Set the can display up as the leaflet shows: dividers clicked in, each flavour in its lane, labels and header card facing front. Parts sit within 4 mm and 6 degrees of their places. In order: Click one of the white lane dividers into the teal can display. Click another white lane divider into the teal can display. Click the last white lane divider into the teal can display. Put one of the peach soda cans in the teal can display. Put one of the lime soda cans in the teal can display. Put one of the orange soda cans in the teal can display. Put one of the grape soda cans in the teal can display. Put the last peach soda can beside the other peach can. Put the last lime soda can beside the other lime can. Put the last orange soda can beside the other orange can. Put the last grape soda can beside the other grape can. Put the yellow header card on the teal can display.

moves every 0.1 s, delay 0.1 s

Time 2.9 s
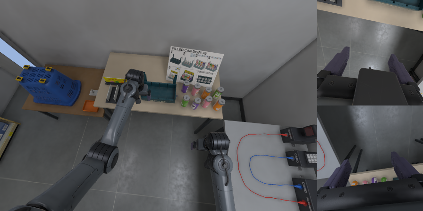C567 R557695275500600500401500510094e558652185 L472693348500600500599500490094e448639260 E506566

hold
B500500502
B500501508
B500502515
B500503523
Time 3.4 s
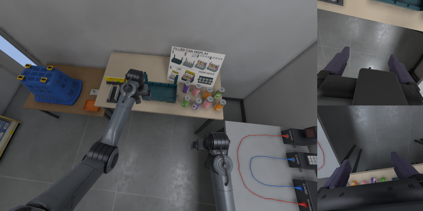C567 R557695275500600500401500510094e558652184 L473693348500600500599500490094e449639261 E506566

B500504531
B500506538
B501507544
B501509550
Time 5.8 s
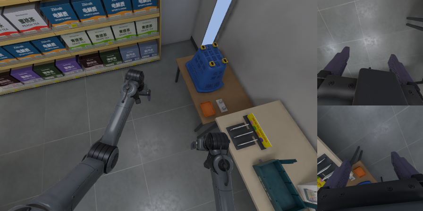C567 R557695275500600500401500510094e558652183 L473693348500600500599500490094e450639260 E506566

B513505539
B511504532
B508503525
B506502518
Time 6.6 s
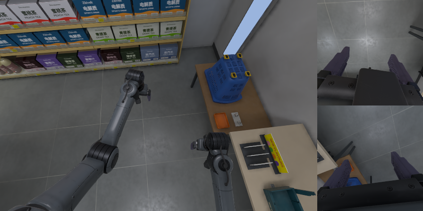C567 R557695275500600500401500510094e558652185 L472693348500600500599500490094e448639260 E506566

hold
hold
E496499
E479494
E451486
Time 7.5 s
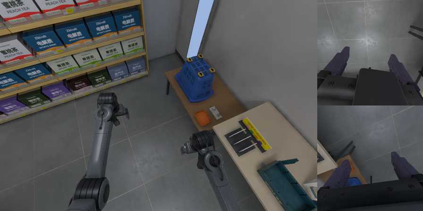C561 R540697291500600500404500474094e574653208 L435694329500600500596500526094e443641239 E485561

E348457
E355459
E371464
E397471
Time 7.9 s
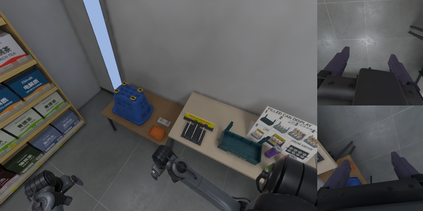C550 R499699302500600500439500421094e576656256 L392697269500600500561500579094e454643202 E448550

E430480
hold
hold
hold
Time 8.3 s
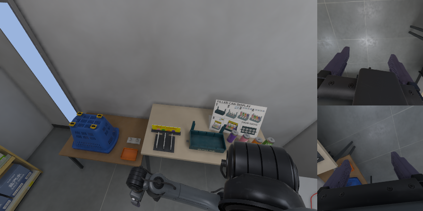C545 R478701298500600500465500406094e566658277 L387698234500600500535500594094e465645189 E430545

hold
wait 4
R500501502
R500502504502499501500
R499503507503498501500
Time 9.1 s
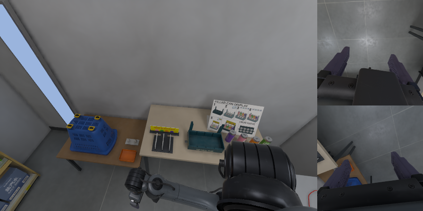C545 R478701298500600500466500406094e565658277 L387698233500600500534500594094e466645188 E430545

R499504511504497502500
R498505514505497503500
R499507517506496502500
R498508520507494503500
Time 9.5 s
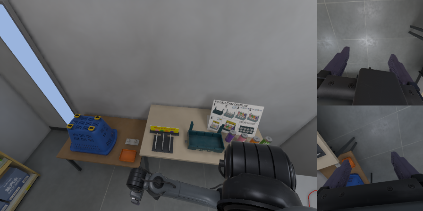C545 R477703302497600506470505405094e567657281 L387698233500600500534500594094e466645188 E430545

R498508522509493504500
R499508524509493504500
R498508527509492504500
R497508528510490504500
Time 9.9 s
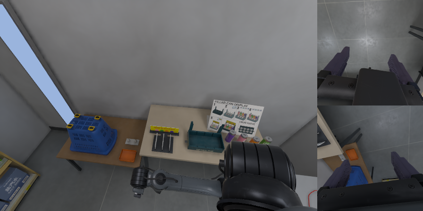C545 R477706312491598518479516404094e571655292 L387698233500600500534500594094e466645188 E430545

R498507530511489505500
R498506532511488505500
R499506532510487504500
R499506533510485504500
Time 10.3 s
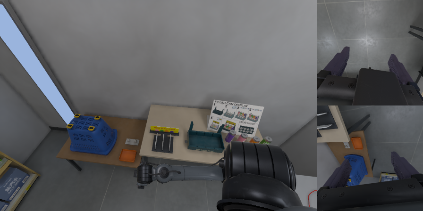C545 R475710325481593531493530405094e576650307 L387698233500600500534500594094e466645188 E430545

R499505532510484504500
R500503533509483504500e509474539
R502502532509482503500e507470540
R504501531508482502500e505467539
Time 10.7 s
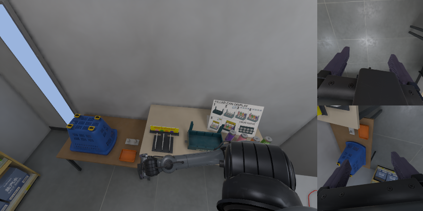C545 R475712339467586538513544411094e581640323 L387698233500600500534500594094e466645188 E430545

R505500530507481501500e503464538
R507499530506480500500e501462537
R509498529505480499500e498459535
R512497528504481498500e496456533
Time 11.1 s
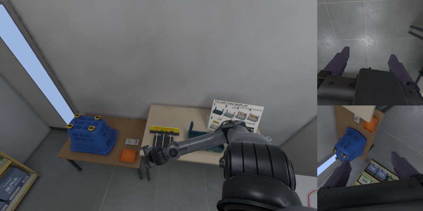C545 R477712353455581536537554424094e582625340 L387698233500600500534500594094e466645188 E430545

R515495528504481496500e494454530
R518493529503481495500e492453527
R520490529501481494500e490452524
R522488529500482493500e488451521
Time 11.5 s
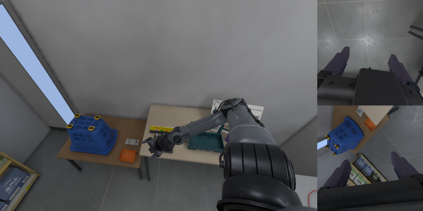C545 R484710365449582527559555442094e580605354 L387698233500600500534500594094e466645188 E430545

R524485530500484492500e485450518
R525481530500485491500
R526478530500486491500
R527476530499488490500
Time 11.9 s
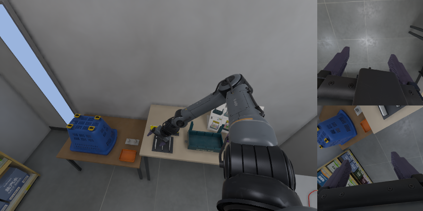C545 R494703378454588514578547460094e574583362 L387698233500600500534500594094e466645188 E430545

R526472529499489490500
R525469528499490490500
R524467526499492490500
R522465524499493490500
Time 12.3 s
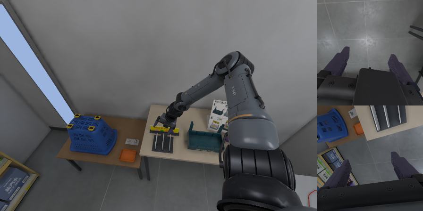C545 R506691391466594506590534474094e566563363 L387698233500600500534500594094e466645188 E430545

R520463523499494490500e480464494
R518463521499495490500e479466493
R516464518499496491500e481470492
R514465516499496492500e483473491
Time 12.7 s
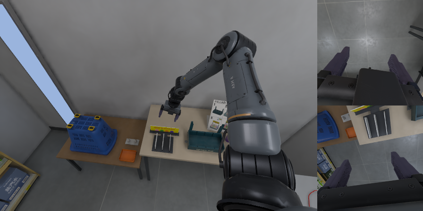C545 R515675401480598502596520482094e558546361 L387698233500600500534500594094e466645188 E430545

R512467513499497492500e484476490
R510468512499498493500e485479490
R508471510499499494500e487481491
R507474508500499495500e488484492
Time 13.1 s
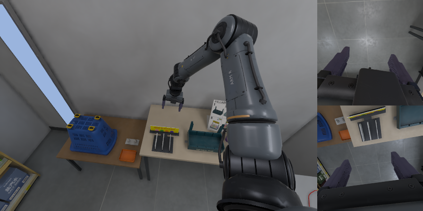C545 R520660408491600500599509486094e551535356 L387698233500600500534500594094e466645188 E430545

R505478506500499496500
R504482504500499496500
R503485503500500497500
R502490502
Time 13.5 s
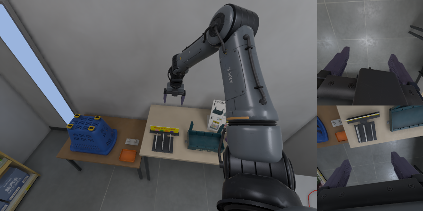C545 R523650410498600500599502488094e547529353 L387698233500600500534500594094e466645188 E430545

R501495501500500499500
hold
hold
hold
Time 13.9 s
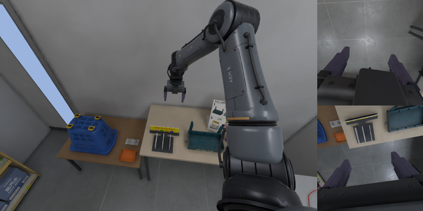C545 R523647411500600500599500488094e546528352 L387698233500600500534500594094e466645188 E430545

hold
R500502500 L500502500
R500505500e498505500 L500505500e500505500
R500509500e498509499 L500508500e500510500
R500512500e499512500 L500511500e500513500
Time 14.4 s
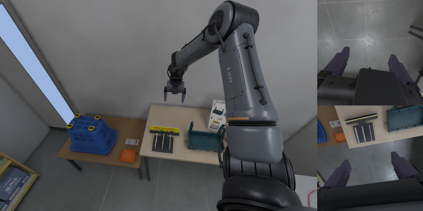C545 R523647411500600500599500488094e546528352 L387699233500600500534500594094e466645188 E430545

R500514500e500515500 L500514500e500515500
R500517500e500518500 L500518500e500518500
R500520500e500520500 L500521500e500520500
R500523500e500522501 L500523500e500521500
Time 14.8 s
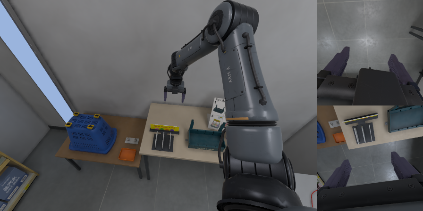C545 R523647411500600500599500488094e545528352 L387698233500600500534500594094e466645188 E430545

R500526500e500524502 L500525500e500521500
R500524500e500523502 L500524500e500521500
R500521500e500521501 L500522500e500521500
R500520500e500520500 L500520500e500521500
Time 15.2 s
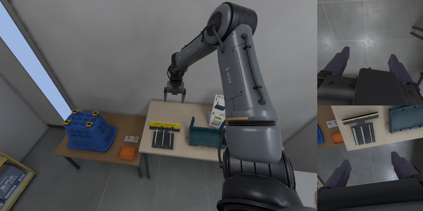C545 R523649411500600500599500488094e545529353 L387700233500600500534500594094e466645188 E430545

R500521500e500521500 L500521500e500521500
R500521500e500522500 L500521500e500521500
R500521500e500522500 L500521500e500521500
R500521500e500521500 L500521500e500521500
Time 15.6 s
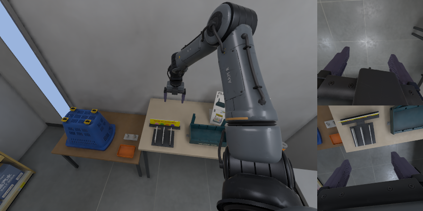C545 R523649411500600500599500488094e545529353 L387700233500600500534500594094e466645188 E430545

R500520500e500521500 L500520500e500521500
R500521500e500521500 L500521500e500521500
R500520500e500521500 L500520500e500521500
R500521500e500521500 L500521500e500521500
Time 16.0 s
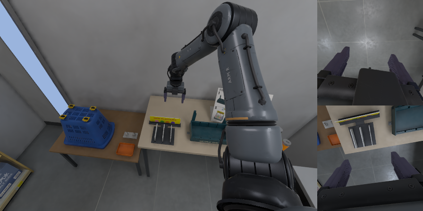C545 R523648411500600500599500488094e546529353 L387700233500600500534500594094e466645188 E430545

R500521500e500521500 L500521500e500521500
R500522500e499522501 L500521500e500521500
R500521500e500521500 L500520500e500521500
R500520500e500520500 L500520500e500521500
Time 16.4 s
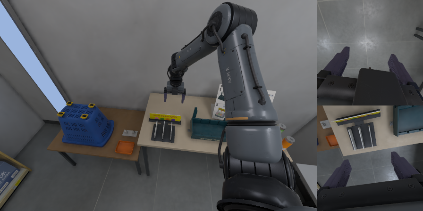C545 R523649411500600500599500488094e545529353 L387700233500600500534500594094e466645188 E430545

R500521500e500521500 L500521500e500521500
R500521500e500521500 L500521500e500521500
R500521500e500521500 L500522500e500521500
R500520500e500521500 L500521500e500521500
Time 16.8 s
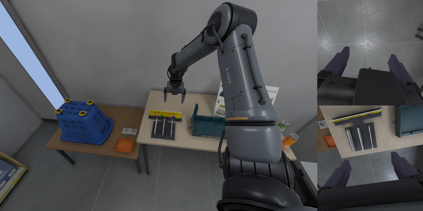C545 R523649411500600500599500488094e545529353 L387700233500600500534500594094e466645188 E430545

R500521500e500521500 L500521500e500521500
R500520500e500521500 L500520500e500521500
R500521500e500521500 L500521500e500521500
R500521500e500521500 L500521500e500521500
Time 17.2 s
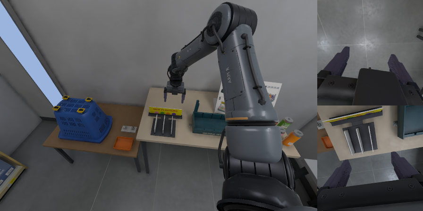C545 R523649411500600500599500488094e545529353 L387700233500600500534500594094e466645188 E430545

R500522500e500522501 L500521500e500521500
R500521500e500521500 L500521500e500521500
R500520500e500521500 L500521500e500521500
R500520500e500520500 L500520500e500521500
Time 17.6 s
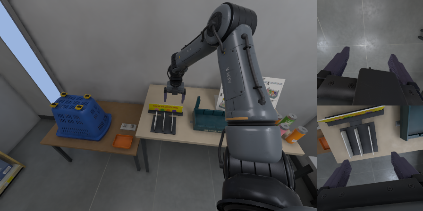C545 R523649411500600500599500488094e545529353 L387700233500600500534500594094e466645188 E430545

R500521500e500521500 L500520500e500521500
R500521500e500521500 L500521500e500521500
R500521500e500521500 L500522500e500521500
R500521500e500521500 L500521500e500521500
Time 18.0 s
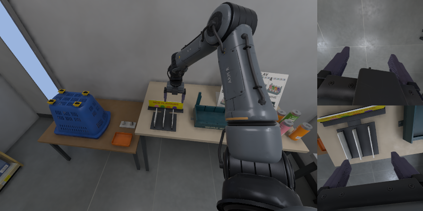C545 R523649411500600500599500488094e545529353 L387700233500600500534500594094e466645188 E430545

R500520500e500520500 L500519500e500521500
R500520500e500520500 L500520500e500521500
R500519500e500520500 L500520500e500521500
R500517500e500519499 L500517500e500521500
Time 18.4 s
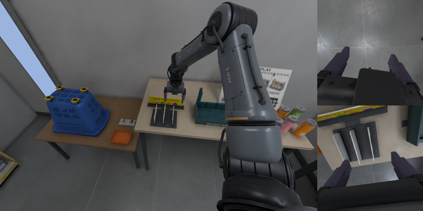C545 R523648411500600500599500488094e545529352 L387700233500600500534500594094e466645188 E430545

R500514500e500516498 L500514500e500519500
R499511500e500512499 L500511500e500514500
R499507500e500508500 L500507500e500508500
R500504500e500504500 L500504500e500504500
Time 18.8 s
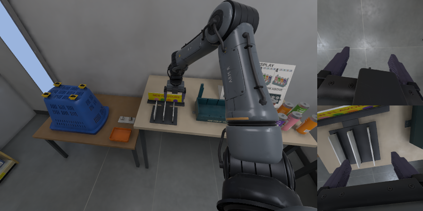C545 R523647411500600500599500488094e546528352 L387698233500600500534500594094e466645188 E430545

hold
hold
hold
R500508500499500500460
